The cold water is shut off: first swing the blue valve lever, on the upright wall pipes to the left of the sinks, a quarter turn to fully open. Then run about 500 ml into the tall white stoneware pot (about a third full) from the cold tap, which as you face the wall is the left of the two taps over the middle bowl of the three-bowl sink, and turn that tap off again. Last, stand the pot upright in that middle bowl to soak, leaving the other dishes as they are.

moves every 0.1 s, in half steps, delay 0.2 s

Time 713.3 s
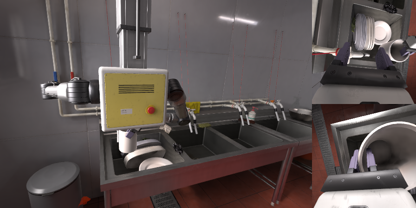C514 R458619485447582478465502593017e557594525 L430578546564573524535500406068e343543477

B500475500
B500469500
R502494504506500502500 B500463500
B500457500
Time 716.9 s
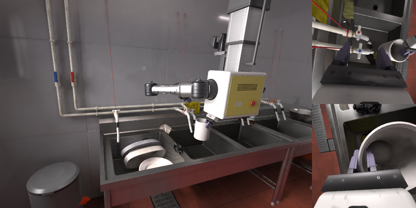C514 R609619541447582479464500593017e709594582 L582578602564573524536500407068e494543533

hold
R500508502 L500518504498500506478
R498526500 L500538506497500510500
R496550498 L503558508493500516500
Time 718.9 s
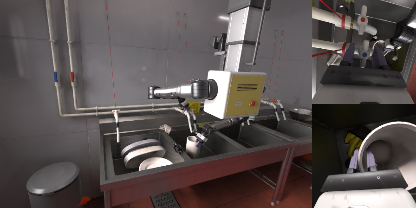C514 R598671556446582481464498593017e698603577 L582602604553582520535500406046e500551538

hold
hold
hold
L498498502
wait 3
L500500502500500500460
L500500502500500500460
L500500500500500500460
L500500500
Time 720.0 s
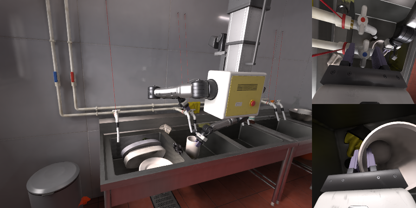C514 R598671556446582481464498593017e698603577 L582601605554582520535500406046e500551538

L500500500500500500462
hold
hold
hold
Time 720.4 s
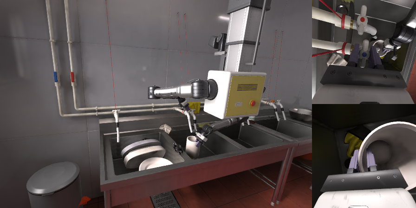C514 R598671556446582481464498593017e698603577 L582602604554582520535500406026e500551538

L498500504500496500500
L498500506500488500500
L498500506500476500500
L497500508500466500500
L497500508500462500500
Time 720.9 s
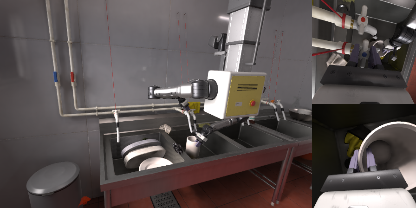C514 R598671556446582481464498593017e698603577 L582602604552582523540500409025e500550538

L497498508502460500500
L497500508502460500500e500500500
L497500508502460500500
L497500508502460500500
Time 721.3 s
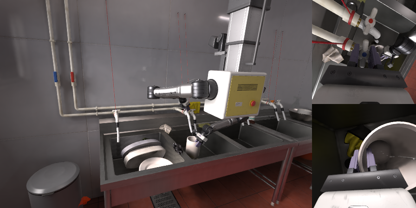C514 R598671556446582481464498593017e698603577 L582602605544582536563500423025e499550537

L495500508500460500500
L495500508500460500500
L495500508500460500500
L495500508500460500500
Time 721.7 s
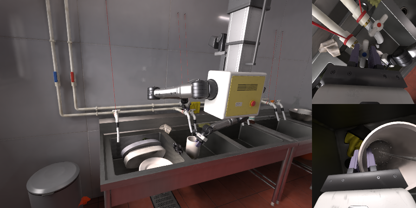C514 R598671556446582481464498593017e698603577 L581601605533582547582500443025e500553537

L495500508500458500500
L495500508500458500500
L495500508500460502500e519514515
L493500508502460502500e521510517
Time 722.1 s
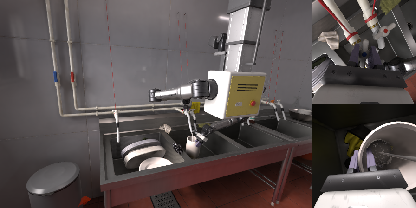C514 R598671556446582481464498593017e698603577 L581601605518582554595499469025e503558539

L493500508502460502500e523510519
L492500507500460502500
L492500507500458502500
L492500507500462502500
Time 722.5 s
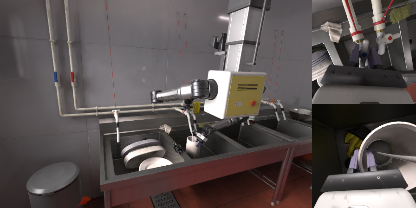C514 R598671556446582481464498593017e698603577 L581601605503582557600499496025e507560542

L492500507500472502500
L492500507500482502500
hold
hold
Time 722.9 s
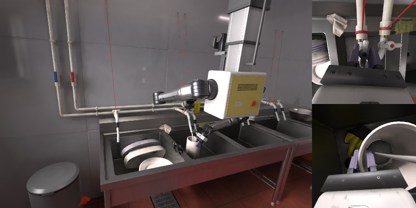C514 R598671556446582481464498593017e698603577 L580601605490582556598499519025e511563544

hold
hold
hold
hold
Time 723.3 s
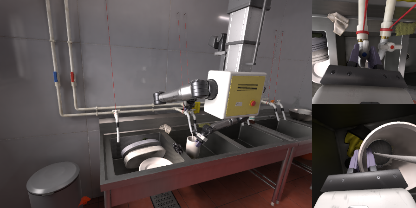C514 R598671556446582481464498593017e698603577 L580601605489582556598499521025e511563544

hold
hold
hold
hold
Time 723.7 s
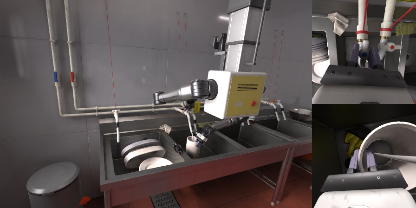C514 R598671556446582481464498593017e698603577 L580601605489582556598499521025e511563545

hold
hold
hold
hold
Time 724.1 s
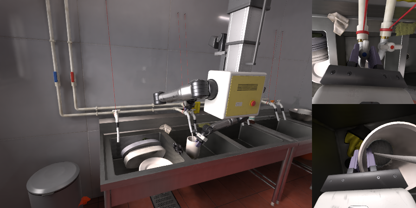C514 R598671556446582481464498593017e698603577 L580601605489582556598499521025e511563545

hold
hold
hold
hold
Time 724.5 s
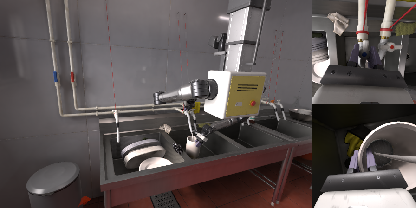C514 R598671556446582481464498593017e698603577 L580601605489582556598499521025e511563545

hold
hold
hold
hold
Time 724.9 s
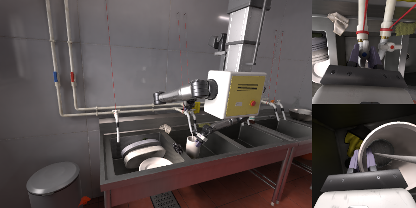C514 R598671556446582481464498593017e698603577 L580601605489582556598499521025e511563545

hold
hold
hold
hold
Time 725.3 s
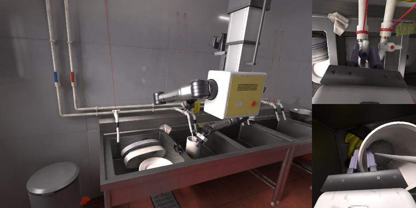C514 R598671556446582481464498593017e698603577 L580601605489582556598499521025e511563545

hold
hold
hold
hold
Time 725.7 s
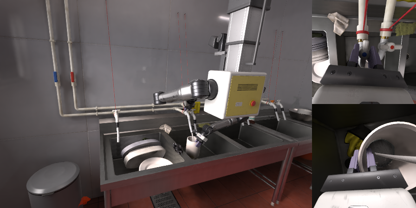C514 R598671556446582481464498593017e698603577 L580601605489582556598499521025e511563545

hold
hold
hold
hold
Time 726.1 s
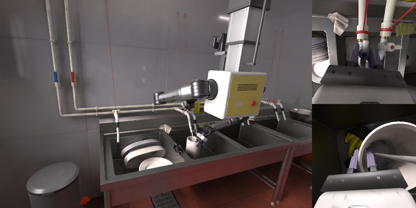C514 R598671556446582481464498593017e698603577 L580601605489582556598499521025e511563545

hold
hold
hold
hold
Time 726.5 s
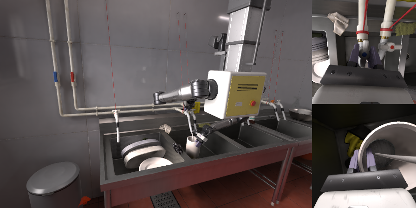C514 R598671556446582481464498593017e698603577 L580601605489582556598499521025e511563545

hold
hold
hold
hold
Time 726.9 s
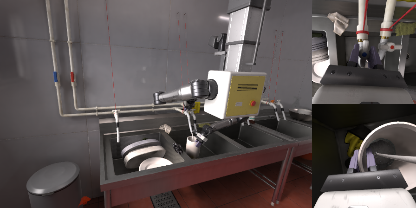C514 R598671556446582481464498593017e698603577 L580601605489582556598499521025e511563545

L494500506502506502500
L495500508502516502500
L497500508500526502500
L497500508500534502500
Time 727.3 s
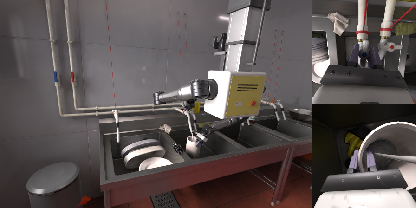C514 R598671556446582481464498593017e698603577 L580601605490582556598499518025e510562544

L496500506502536502500
L496500506502536502500
L498500506502538502500e479480487
L498500506500538500500
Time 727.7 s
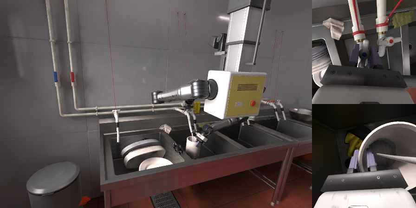C514 R598671556446582481464498593017e698603577 L581601605504582557600500494025e506560541

L498500506500538500500
L498500506502538500500
L498500506502536500500
L498500506502536500500
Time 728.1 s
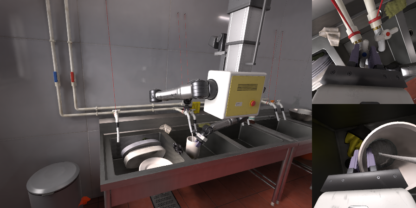C514 R598671556446582481464498593017e698603577 L581601605519582554594500467025e502556538

L498500506500538500500
L498500506500538500500e492476499
L498500506500538500500
L498500506502538500500
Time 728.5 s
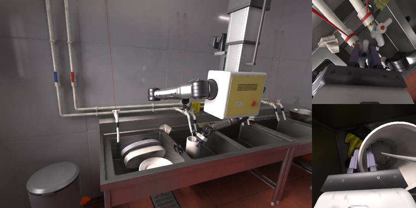C514 R598671556446582481464498593017e697603577 L581601605533582547582500443025e500552537

L498500504502536500500
L498500504500536500500
L500500504500538500500
L500500504500538500500
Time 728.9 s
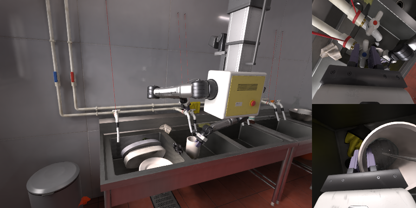C514 R598671556446582481464498593017e697603577 L582601605544582537564500423025e499549537

L500500504500538500500e507494510
L500500502500536500500
L498500504500530500500
L498500504500522500500
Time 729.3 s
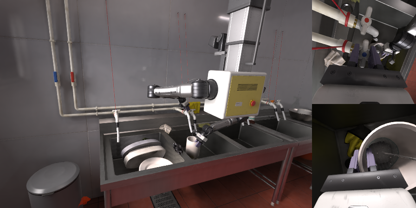C514 R598671556446582481464498593017e697603577 L582601604553582523541500409025e500548538

L498500504
L498500504502508502500
hold
hold
